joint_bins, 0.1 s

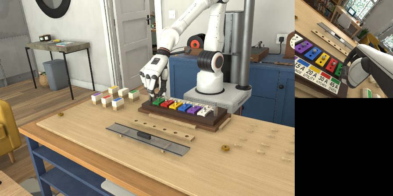R joints 13 -17 138 14 26 -36, 500 -49 918, 3 -1 -100, 100 0 3, 0, tips 24 52 153, 26 79 157, 9 64 89, -14 61 80, -31 59 72. Torso joints 407. Base. Camera 1372 618 1358, -71 -60 -37, -62 78 -7

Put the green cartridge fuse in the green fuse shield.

128 129 129 130 126 127 0 128 128 128 128 128 128 128 128 128 128 128 128 128 128 128 128 128 128 128
